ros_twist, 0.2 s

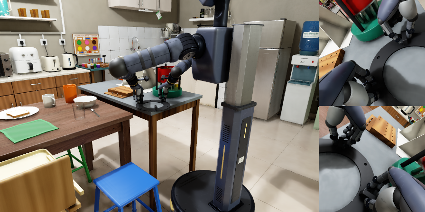R 410 96 824, -4 2 -100, 99 13 -4, 6, tips 15 34 124, 26 55 126, 6 55 125, -10 40 61, -21 40 55. L 473 248 823, -4 1 -100, -61 79 4, 6, tips 16 -36 124, 22 -57 126, 5 -58 125, -12 -51 122, -28 -54 109. Base. Camera -717 941 1248, 77 -55 -32, -58 -81 0

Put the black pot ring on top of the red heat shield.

right_twist: {linear: {x: 0.001, y: 0.001, z: 0.047}, angular: {x: 0.05, y: 0.14, z: -0.01}}
right_gripper: {position: 0.000}
right_thumb: {thumb_x: 0.000, thumb_y: 0.000, thumb_z: 0.000}
right_index: {index_x: 0.000, index_y: 0.000, index_z: 0.000}
right_middle: {middle_x: 0.000, middle_y: 0.000, middle_z: 0.000}
right_ring: {ring_x: 0.000, ring_y: 0.000, ring_z: -0.005}
right_little: {little_x: -0.003, little_y: -0.001, little_z: -0.006}
left_twist: {linear: {x: 0.000, y: -0.001, z: 0.046}, angular: {x: 0.06, y: 0.10, z: 0.01}}
left_gripper: {position: 0.000}
left_thumb: {thumb_x: 0.000, thumb_y: 0.000, thumb_z: 0.000}
left_index: {index_x: 0.000, index_y: 0.000, index_z: 0.000}
left_middle: {middle_x: 0.000, middle_y: 0.000, middle_z: 0.000}
left_ring: {ring_x: 0.000, ring_y: 0.000, ring_z: 0.000}
left_little: {little_x: 0.000, little_y: 0.000, little_z: 0.000}
cmd_vel: {linear: {x: 0.000, y: 0.000}, angular: {z: 0.00}}
